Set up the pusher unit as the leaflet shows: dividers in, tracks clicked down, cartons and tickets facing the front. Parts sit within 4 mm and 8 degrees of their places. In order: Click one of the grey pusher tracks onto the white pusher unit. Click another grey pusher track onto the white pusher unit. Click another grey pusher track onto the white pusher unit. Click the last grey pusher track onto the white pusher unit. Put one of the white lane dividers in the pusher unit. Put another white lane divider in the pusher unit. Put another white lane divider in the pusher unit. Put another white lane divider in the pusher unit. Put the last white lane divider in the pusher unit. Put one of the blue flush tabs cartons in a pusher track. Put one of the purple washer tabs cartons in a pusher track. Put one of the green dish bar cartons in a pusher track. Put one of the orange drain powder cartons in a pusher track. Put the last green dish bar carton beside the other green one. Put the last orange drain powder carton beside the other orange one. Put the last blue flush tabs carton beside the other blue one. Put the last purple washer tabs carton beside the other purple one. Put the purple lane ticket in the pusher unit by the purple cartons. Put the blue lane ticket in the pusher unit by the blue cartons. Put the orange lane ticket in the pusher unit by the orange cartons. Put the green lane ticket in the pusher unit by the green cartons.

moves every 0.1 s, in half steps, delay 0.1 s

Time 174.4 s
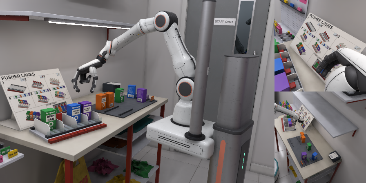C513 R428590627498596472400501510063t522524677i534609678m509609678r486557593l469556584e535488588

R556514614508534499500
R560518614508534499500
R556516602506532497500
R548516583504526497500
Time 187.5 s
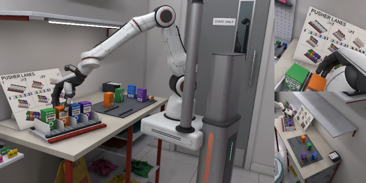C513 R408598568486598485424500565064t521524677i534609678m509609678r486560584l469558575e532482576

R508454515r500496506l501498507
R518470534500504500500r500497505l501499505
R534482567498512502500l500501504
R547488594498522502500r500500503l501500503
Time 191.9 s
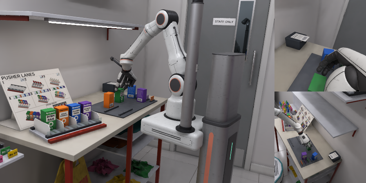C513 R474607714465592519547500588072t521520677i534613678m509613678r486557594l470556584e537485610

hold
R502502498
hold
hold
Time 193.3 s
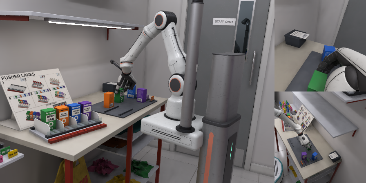C513 R474609714465592519547500588056t521526676i534603678m509604678r486557594l470556584e537486611

R502490498m500495499r500500496l501500496
R502478498t501510498i500494499m500494498r500500496l501501496
R502462500r500500496l501501496
R502448500r500501496
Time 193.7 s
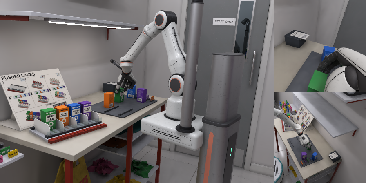C513 R474606714465592519548500588053t521528676i534602678m509603678r486557588l470557579e538485609

R500436496m500495499r499501496l500501497
R499424494r499501496l500500497
R493422479r499501496l500501497
R483424456r500501497l500501497
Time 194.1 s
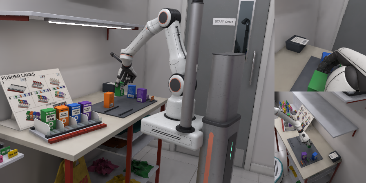C513 R474595713465592519548500588053t521528676i534602678m509602678r486558584l470558576e542482604

R471436426
R460448398500502502500r500502498l500501498
R452458381
R449468375498502500500
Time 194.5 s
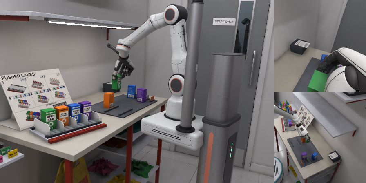C513 R468580699464591520549500587053t521528676i534602678m509602678r486559580l469559573e548479594

R448476371498504500500r499502499
R450482371498504500500
R449484373498502500500
R449484373496502500500
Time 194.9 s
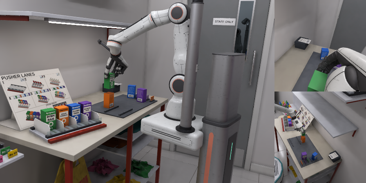C513 R457575672465591523552499586053t521528676i534602678m509602678r486561579l469559572e552478586

R448484371496504501500
R448486371496504501500
R449488375496502500500
R448486371496502500500
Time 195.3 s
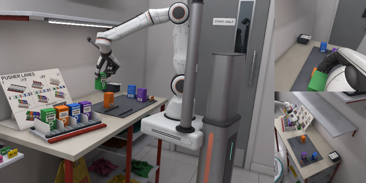C513 R447571644466591524555499584053t521528676i534602678m509602678r485561579l469559572e549478584

R448488371498502500500
R448488371498504502500
R449488373498504502500
R449488375498502502500
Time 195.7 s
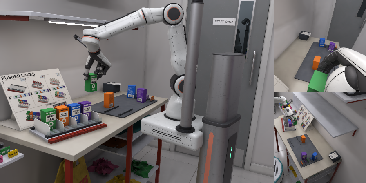C513 R436568616467591525558499582053t521528676i534602678m509602678r485561579l469559572e539480579

R449488375498502500500
R449490373498504500500
R449490375498504502500
R447492373498504502500
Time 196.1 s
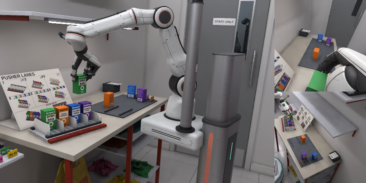C513 R425566589468591526561499580053t521528676i534602678m509602678r485561579l469559572e526485571

R449492375498504502500
R451496379498504502500
R455502390500504504500
R460512400500504504500
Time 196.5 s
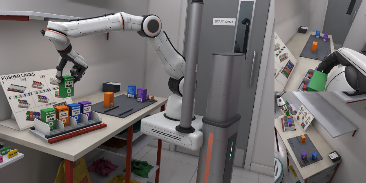C513 R415564562469591526564499577053t521528676i534602678m509602678r485561579l469559572e511497558

R469530424500504502500
R480554453
R487576474
R493590489
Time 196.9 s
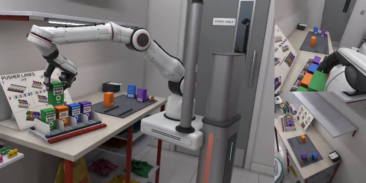C513 R408573544470591528567499575053t521528676i534602678m509602678r485561579l469559572e499513547

R498586498
R500562500
R502534500
R502512502
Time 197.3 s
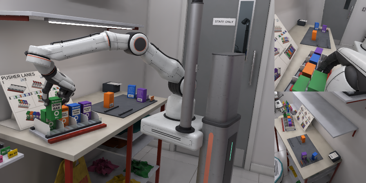C513 R407588543469591528566499575053t521528676i534602678m509602678r485561579l469559572e498516546

R502500502
hold
hold
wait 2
R504498502
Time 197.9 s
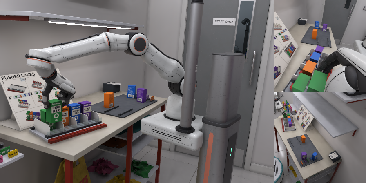C513 R407590543469591527566500575053t521528676i534602678m509602678r485561579l469559572e498516546

R503498504
hold
hold
hold
R501520506
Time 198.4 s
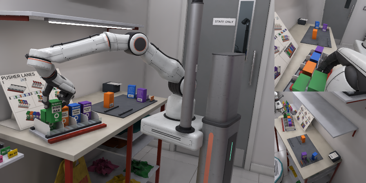C513 R407590543469591527566500575053t521528676i534602678m509602678r485561579l469559572e498515546

R499544510498502498500
R497558510
R497552506
R501538504
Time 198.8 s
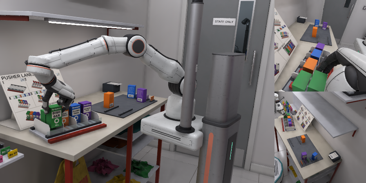C513 R406598544471592527567499574053t521528676i534602678m509602678r485561579l469559572e496518546

R502524502
hold
R504500500
hold
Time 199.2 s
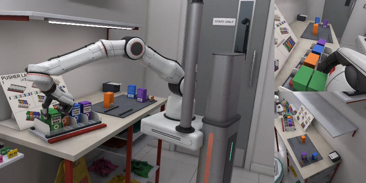C513 R406604545470592527567500574053t522528676i534602678m509602678r485561579l469559572e495520546

hold
R502500500t501508499i499496499m499496499
R502502500t500503500i500499500m500499500
Rt500499500i500501500m500501500
R504498500t500499500i500501500
R504496502t500498500i500502500m500502500
R502494502t500498500i500502500m500503500
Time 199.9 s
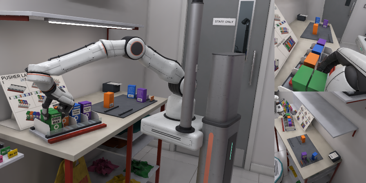C513 R406604545470592527567500575056t522526676i534604678m509604678r485561579l469559572e495520546

R502484502t500494500i500507500m500507500r500499502l500499502
R502472500t500491500i500509500m500510500
R502454500t500494500i500508500r500497509l501497508
R504444502t500498500r500498505l501498505
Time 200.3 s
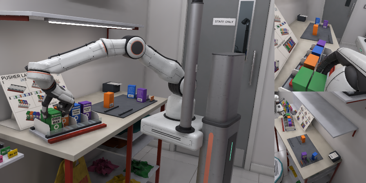C513 R406602545470592527567500575068t522521676i534610678m509610678r486560581l468558573e495519546

R507438511r500498509l501498508
R513438526r500499507l501499506
R522444553
R535456579
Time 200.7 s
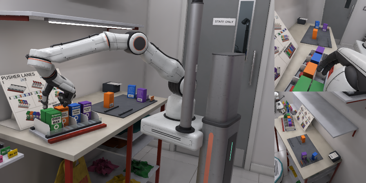C513 R407587548470592527567500575075t521519676i534614678m509615678r486557592l469555583e500510551

R543470604500498498500r500500501
R548482617499496494500
R551492625497496490500
R549498625498496486500
